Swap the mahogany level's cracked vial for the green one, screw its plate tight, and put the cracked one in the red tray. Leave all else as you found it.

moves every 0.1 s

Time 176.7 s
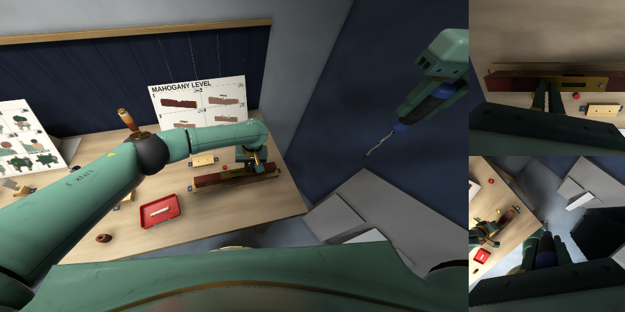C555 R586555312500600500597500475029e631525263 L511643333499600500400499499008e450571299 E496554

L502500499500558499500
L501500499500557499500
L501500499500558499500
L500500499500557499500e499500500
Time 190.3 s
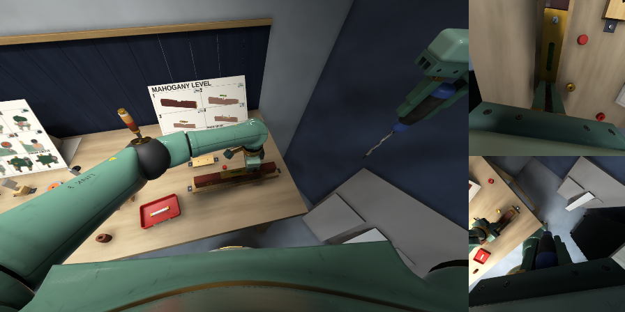C555 R586555312500600500597500475029e631525263 L512643333500600500490500599008e450573298 E496554

hold
L500499499500479500510e498496502
L500499499500458499509
L499500500500449500500
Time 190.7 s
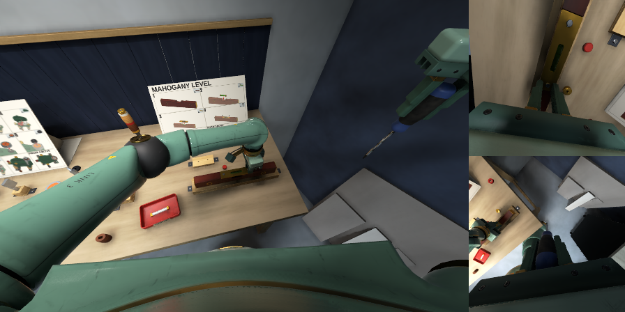C555 R586555312500600500597500475029e631525263 L512643333500600500462500592017e450572299 E496554

L500499500500449500500
L500499500500449500500
L500499500500452500483
L500500499500470500500
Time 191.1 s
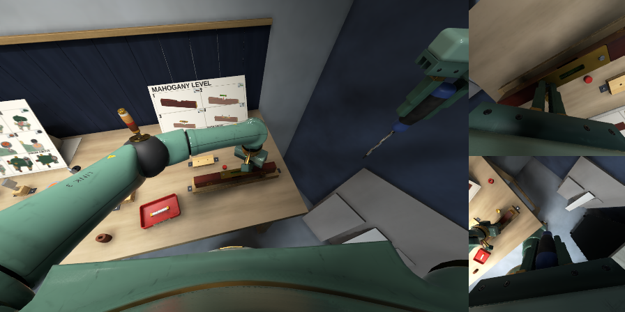C555 R586555312500600500597500475029e631525263 L511643333500600500409500542008e450572299 E496554

L501500499500489500500
hold
L501500499500504500500
L501500499500521500500
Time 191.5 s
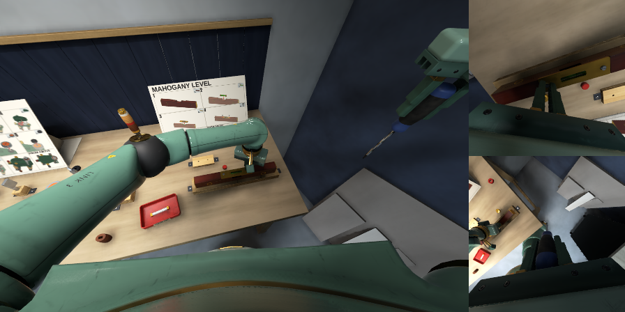C555 R586555312500600500597500475029e631525263 L511643333500600500406499534008e450572299 E496554

L501500499500538500500e500499500
L501500499500547499500
L501500499500549499500
L500500499500549500500
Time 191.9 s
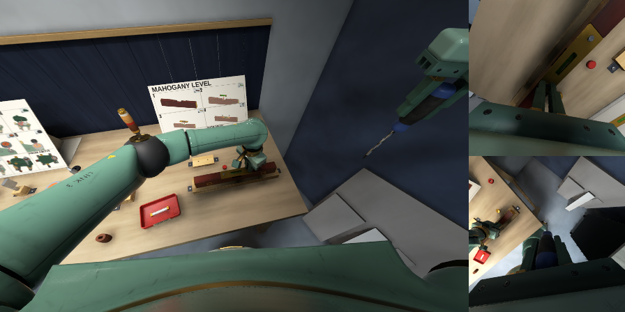C555 R586555312500600500597500475029e631525263 L511643333500600500444500583008e450572299 E496554

L500500499500545500500
L500500499500528500500
L500499500500510500500
hold
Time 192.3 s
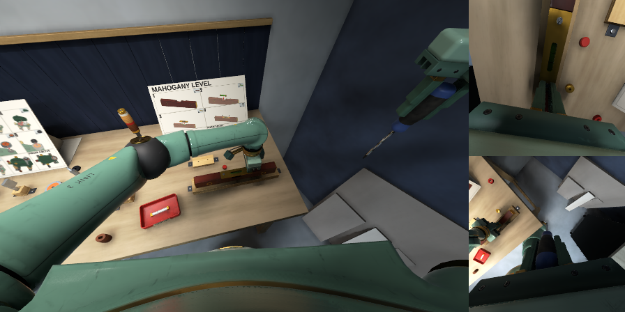C555 R586555312500600500597500475029e631525263 L512643333500600500484500599008e450573298 E496554

hold
L500499500501500500510
hold
hold
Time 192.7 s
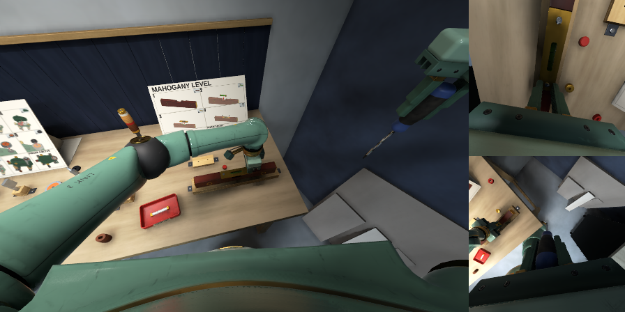C555 R586555312500600500597500475029e631525263 L512643333500600500484500599018e450573298 E496554

hold
L500498499
L500489499
R498499500500499500500 L498476499500497500500
R487499503500493500500e496492507 L489463497499480500503e480478511
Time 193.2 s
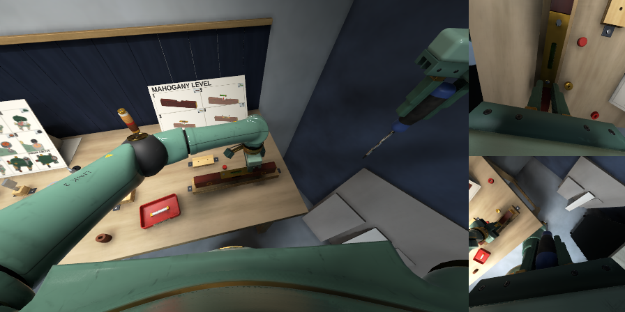C555 R585555312500600500597500476029e631525263 L511638333500600501482499598018e448570300 E496554

R474500507500487500500 L478456493499463500500e467471513
R457499511500484500500 L462454488499454500500e452467512
R445500515500484500500 L450457484499452500500e443464508
R436505517500484500500 L444458482499452500500e440462502
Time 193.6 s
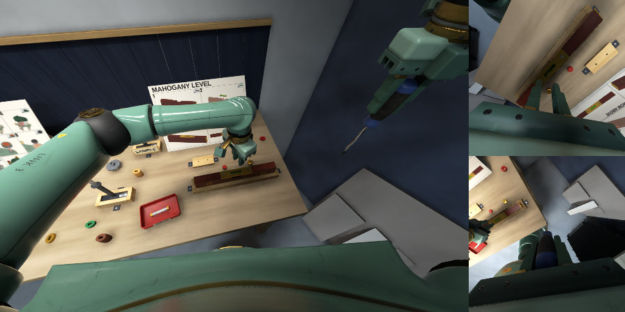C555 R570555316501600500600499496029e624518275 L498620328500600501430500571021e429557304 E496554

R433512518500483501500 L443458481499452500500
R435521517500483501500 L444459481498452500500
R438530517501483501500 L443459481498451500500
R443538515501484501500 L441464480498452501500
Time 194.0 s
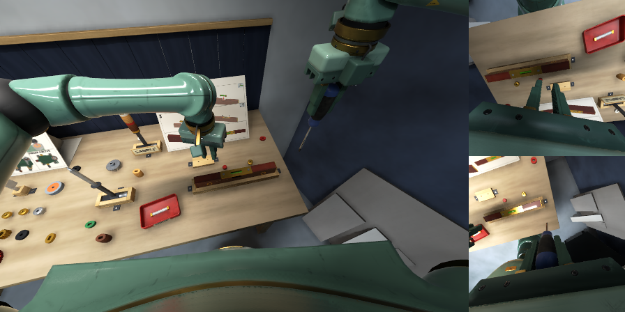C555 R543563324501600500598499520029e607517295 L474602320501600501400501509021e405540299 E496554

R446544514500484501500 L438468479498452501500
R449546513500484501500 L436476478498452500500
R452547512501483501500 L434482478498452500500
R460542510501483501500 L433490477499452501500
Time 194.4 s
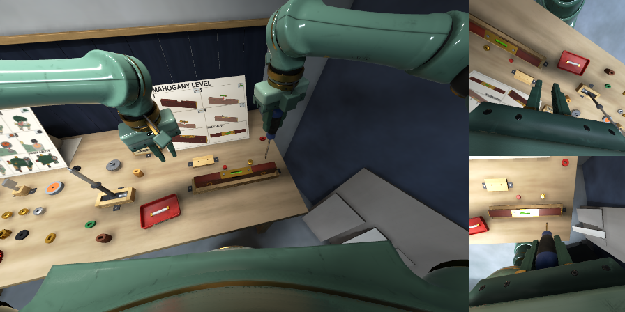C555 R522582330501600500590499543029e589530309 L448591311501600501418501443021e382529282 E496554

R468537508500484501500 L433495477499452501500
R481532504500484501500 L440498479499452500500
R490530502501485501500 L448499482499452500500
R497526501501490501500e497519500 L462500487498452501500
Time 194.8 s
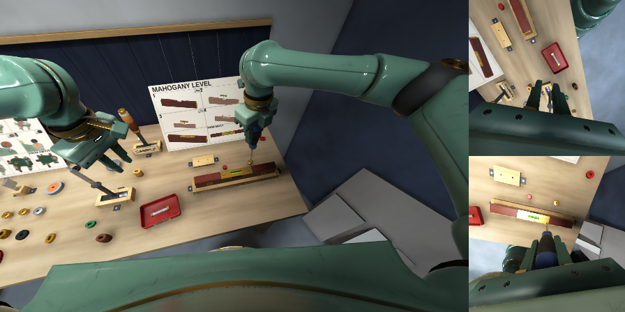C555 R513597333500600500578500563029e581542312 L423590302501600501474501403021e366530257 E496554

R500522500 L475500492498455501500
R501513500 L487500496499471501500
R501505499
R500500499 L499500499500498500500
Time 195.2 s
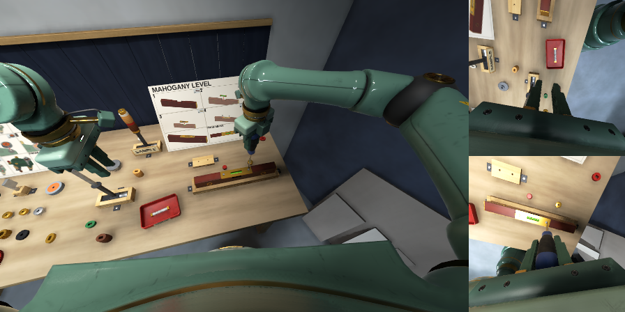C555 R512603333500600500576500565029e581547312 L416591300500600500516500401021e363531251 E496554

R500500500
R500500500
hold
hold
R499500499
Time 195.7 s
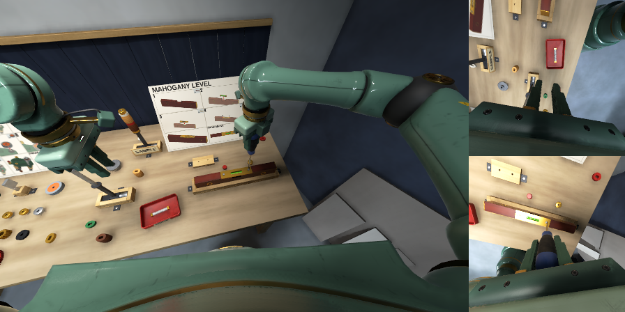C555 R512604333500600500576500565029e580547312 L416591300500600500517500401021e363531251 E496554

hold
R499501499
R500502500
R500503500
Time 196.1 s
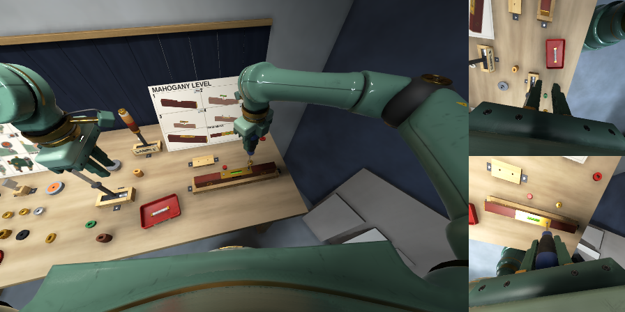C555 R512604333500600500576500565029e580547312 L416591300500600500517500401021e363531251 E496554

R500503499
hold
hold
hold
R500500499
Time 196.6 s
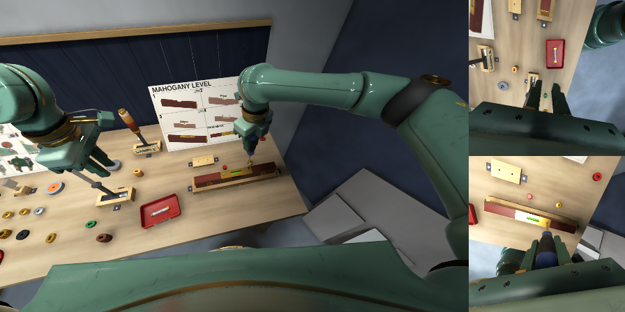C555 R512605333500600501576499565029e580547312 L416591300500600500517500401021e363531251 E496554

R500498499
hold
hold
hold
R500501499
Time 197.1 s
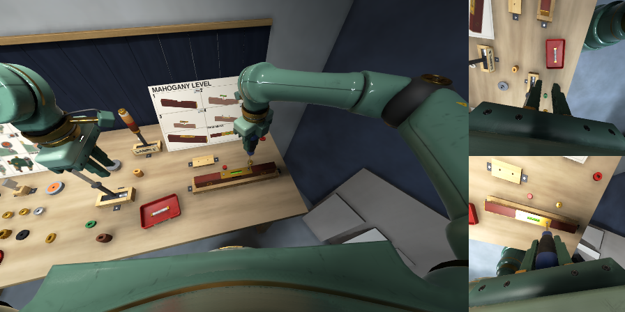C555 R512604332500600500576500565029e580547312 L416591300500600500517500401021e363531251 E496554

R500502499
R500503500
hold
hold
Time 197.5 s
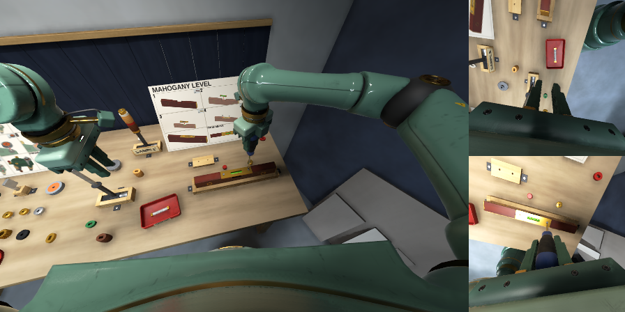C555 R512605333500600500576500565029e580547312 L416591300500600500517500401021e363531251 E496554

hold
R501500500
R501498500500500500500
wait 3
R500500499
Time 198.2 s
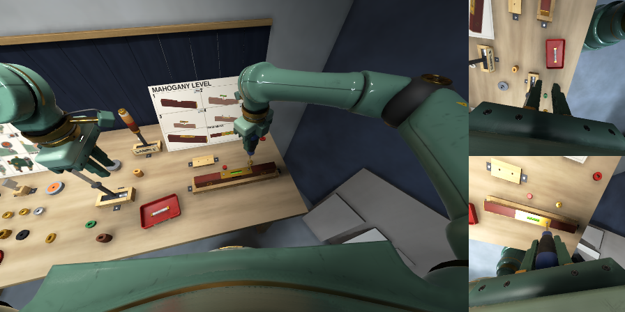C555 R512604332500600500576500565029e580547312 L416591300500600500517500401021e363531251 E496554

R500502499
R500503500
R500502500
hold
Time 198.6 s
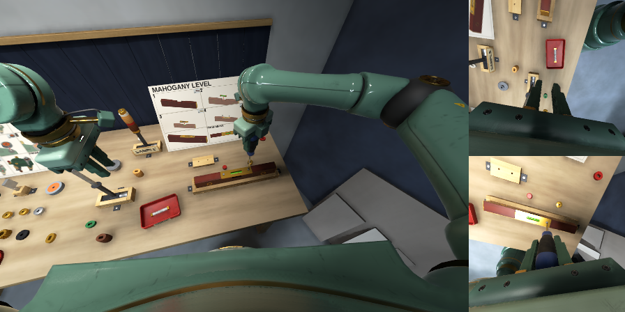C555 R512605332500600500576500565029e580548312 L416591300500600500517500401021e363531251 E496554

hold
R501501500500522500500
R501501500501544500500
R501501500501554500500
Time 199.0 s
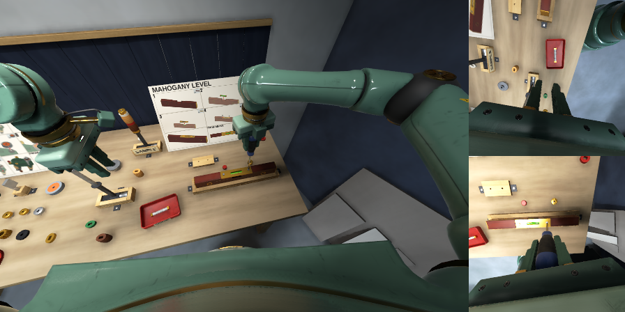C555 R512605333500600500596500529029e580545312 L416591300500600500517500401021e363531251 E496554

R502501500501554500500
R502501500501554500500
R502501500501554500500
R502501500501555500500
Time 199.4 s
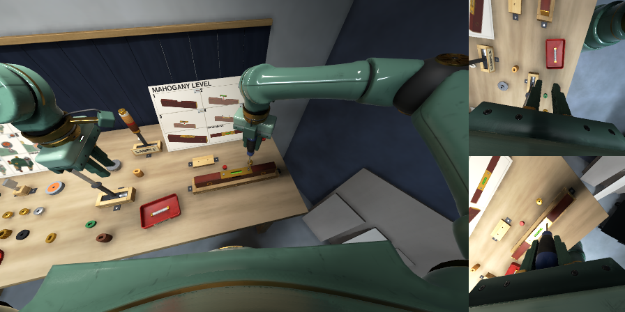C555 R512605333500600500588500452029e580539313 L416591300500600500517500401021e363531251 E496554

R501501499501555500500
R501501499501555500500
R501501499501552500500
R501501500501542500500
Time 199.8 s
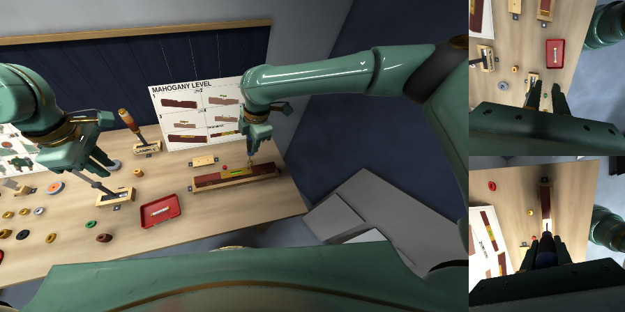C555 R513605332500600500529500404029e579533313 L416591300500600500517500401021e363531251 E496554

R501501500500532500500
R501501500500528500500
R501501500501527499500
R501501499501527499500
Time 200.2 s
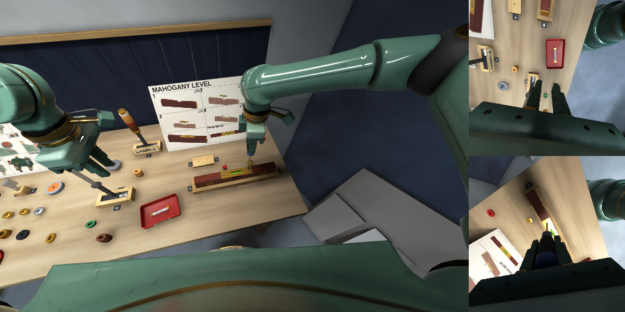C555 R513605332500600500489500401029e578530313 L416591300500600500517500401021e363531251 E496554

R501501499501526500500
R501501500501526500500
R500501500500525500500
R500501500500517500500
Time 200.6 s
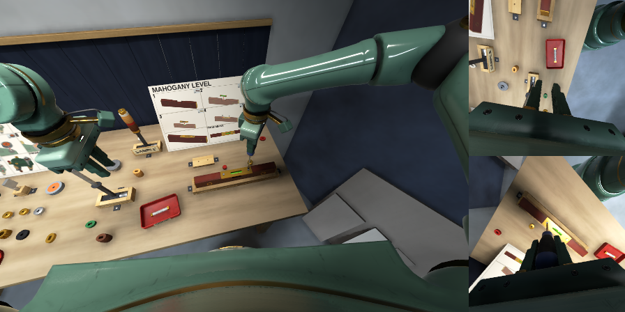C555 R513605332500600500459500409029e577527312 L416591300500600500517500401021e363531251 E496554

hold
hold
R501499500500497500500
R501498500500493500500
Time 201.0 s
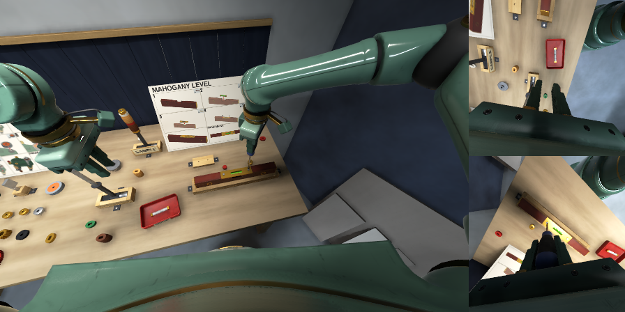C555 R513605332500600500456500410029e577527312 L416591300500600500517500401021e363531251 E496554

R500495500
R500493500501497499500
R499491500
R498490499500496500500
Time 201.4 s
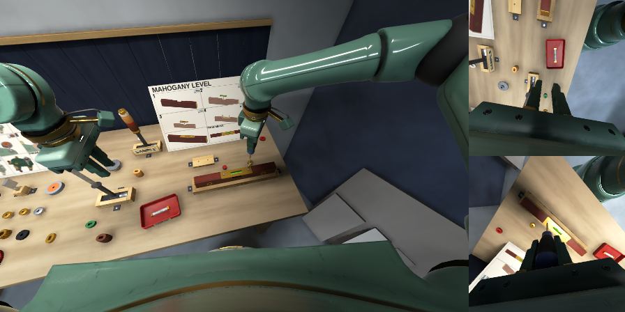C555 R512602332501600501461501408029e577526312 L416591300500600500517500401021e363531251 E496554

R494493498499477500500
R489497498499456500500
R485499498499447499500
R483499497499445499500e489512504
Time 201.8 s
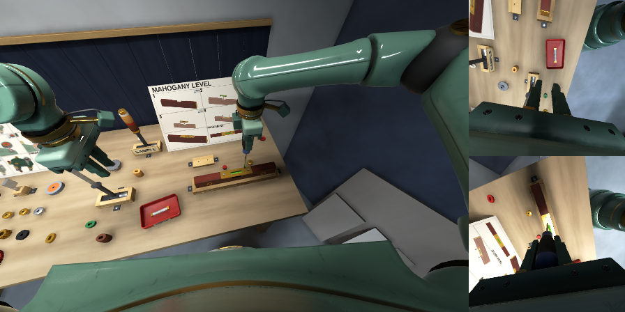C555 R508601331501600500522500403029e575529313 L416591300500600500517500401021e363531251 E496554

R481500496499444500500
R481500496499444500500
R480500496500443500500
R480499496500444500500
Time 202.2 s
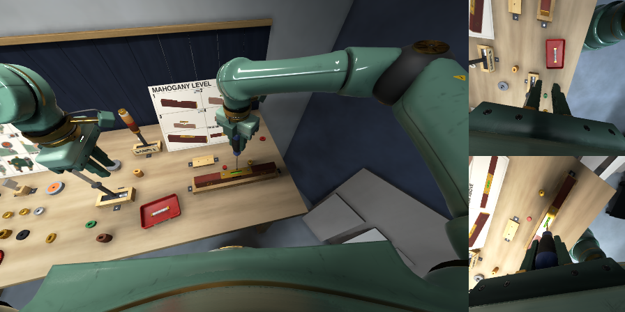C555 R499601330500600500587500451029e569536315 L416591300500600500517500401021e363531251 E496554

R481499495499445500500
R481500495499444500500
R482500495499444500500
R484500496500444500500
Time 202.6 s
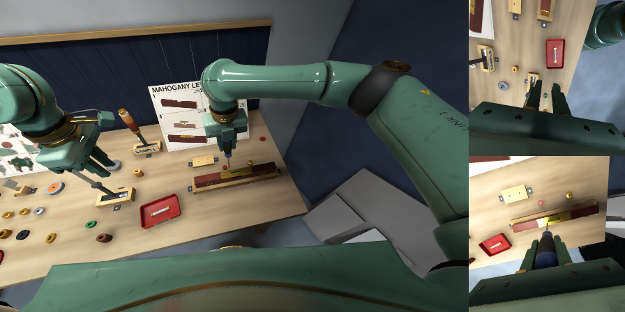C555 R492601328501600500595500530029e562543315 L416591300500600500517500401021e363531251 E496554

R486499496500444500500
R489499497499444500500
R491500497499444500500
R492502496499444500500
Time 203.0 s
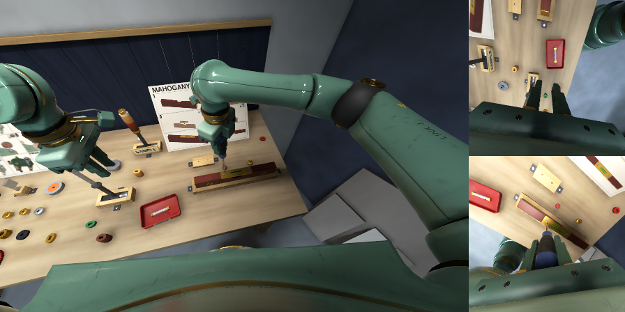C555 R487601327500600500542500591029e558550315 L416591300500600500517500401021e363531251 E496554

R495503497500444499500
R498504498500448499500
R499504499500467500500
R500504499
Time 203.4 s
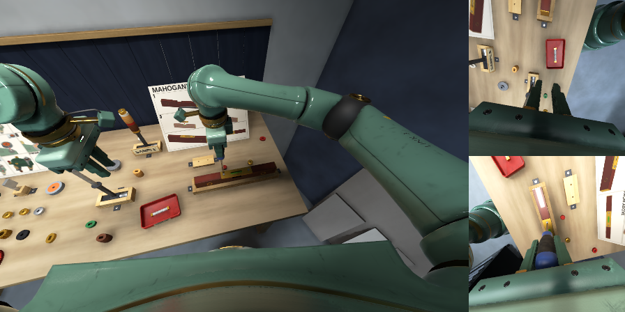C555 R486603326500600500485500599029e555557313 L416591300500600500517500401021e364531251 E496554

hold
R501501500
R500501500500500500500
hold
